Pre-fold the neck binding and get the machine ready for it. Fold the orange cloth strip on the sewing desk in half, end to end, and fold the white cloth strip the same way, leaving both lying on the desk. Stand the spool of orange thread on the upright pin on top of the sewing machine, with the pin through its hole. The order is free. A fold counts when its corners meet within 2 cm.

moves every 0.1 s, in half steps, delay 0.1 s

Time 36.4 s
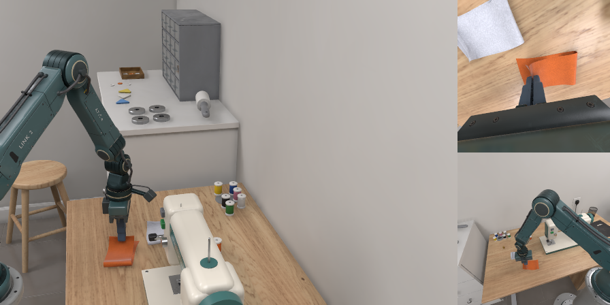C523 R435686533500600499511499401002

R504526500
R502516497
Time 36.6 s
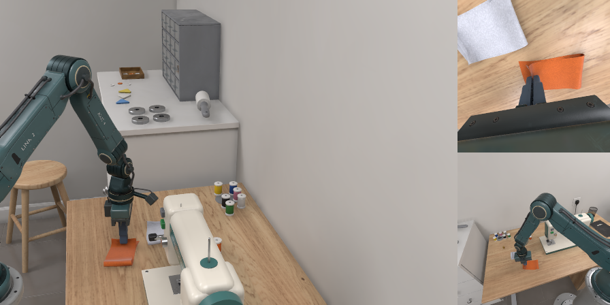C523 R435689534500600500511500401002

hold
hold
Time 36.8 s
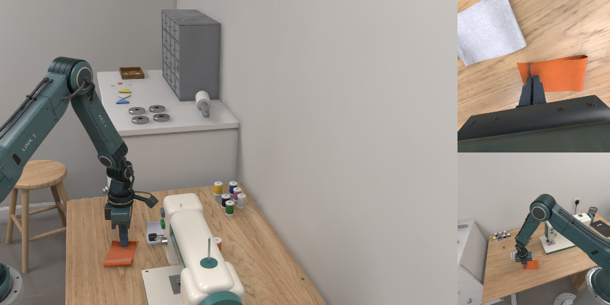C523 R435690534500600500511500401002

hold
R498500499500500500540
R498500499500500500540
R500500500500500500540
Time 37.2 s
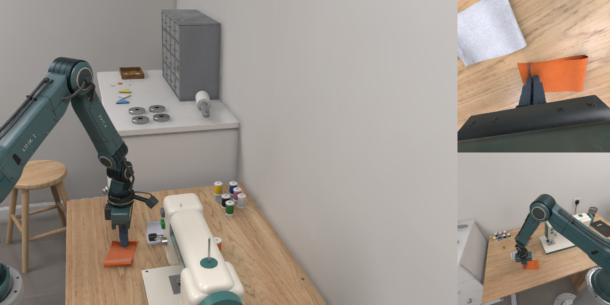C523 R435690534500600500511500401002

R500500500500500500540
R500500500500500500533
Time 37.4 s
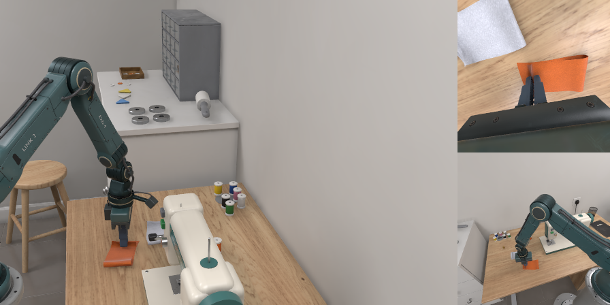C523 R435690534500600500511500401025

hold
hold
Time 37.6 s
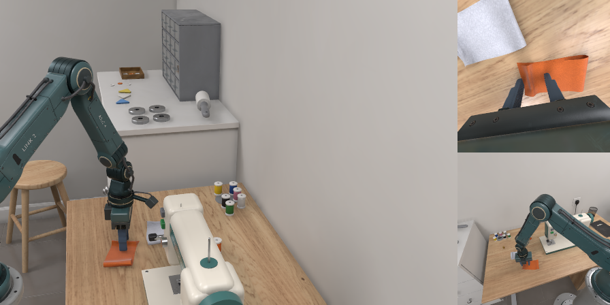C523 R435690534500600500511500401042

hold
hold
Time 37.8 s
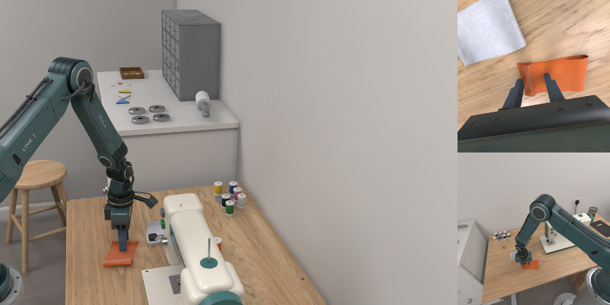C523 R435690534500600500511500401048

hold
R500496500
R500474500
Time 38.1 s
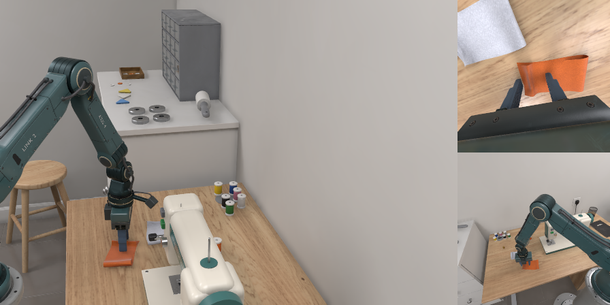C523 R435690534500600500511500401048

R500448500
R502430501
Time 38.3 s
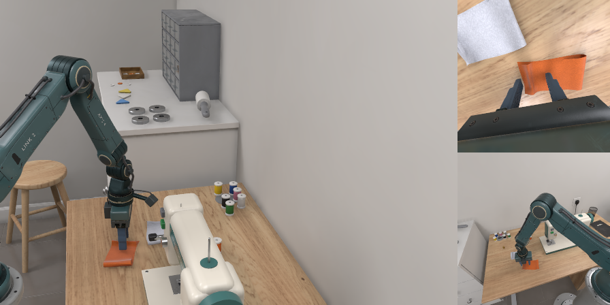C523 R435686534500600500511500401048

R500432500
R500454500
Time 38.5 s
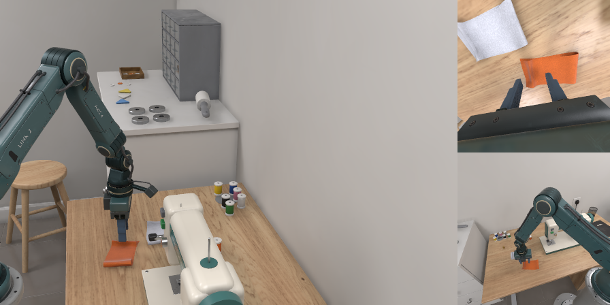C523 R435681534500600501511501401048

hold
hold
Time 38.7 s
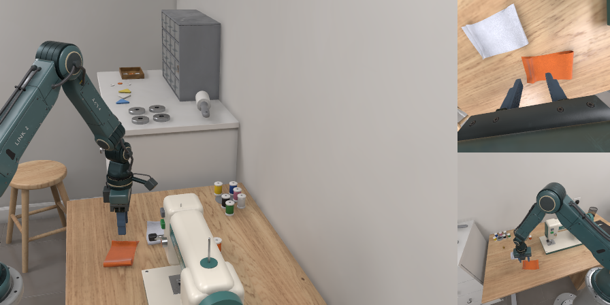C523 R435677534500600501511500401048

hold
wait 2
R529498498
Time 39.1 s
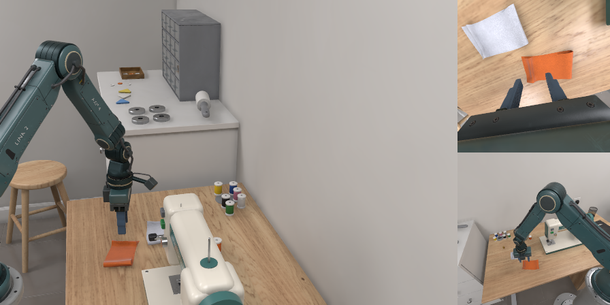C523 R435677534500600500511500401048

R557494495
R589492492
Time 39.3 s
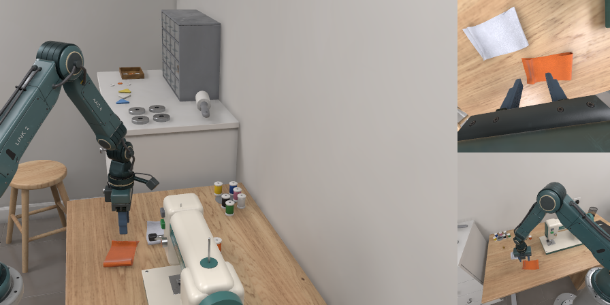C523 R440676533500600500511500401048

R601490492
R612490491
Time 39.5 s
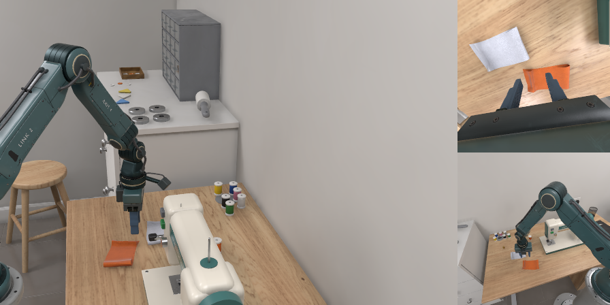C523 R449675532500600500511500401048

R611490493
R612490491
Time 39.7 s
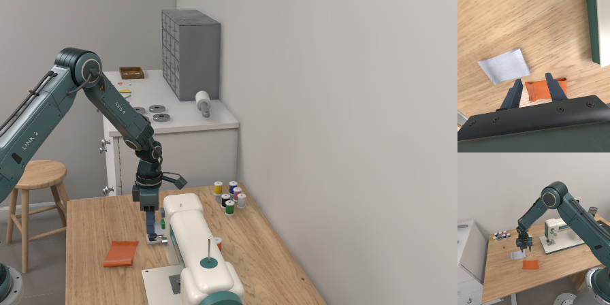C523 R457675532500600500511500401048

R612488491498500499500
R614490492
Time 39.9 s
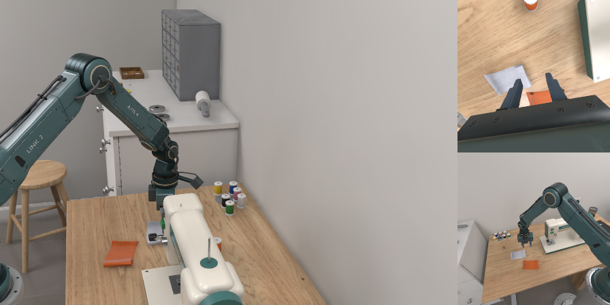C523 R471673531500600500511500401048

R611492493
R610502492
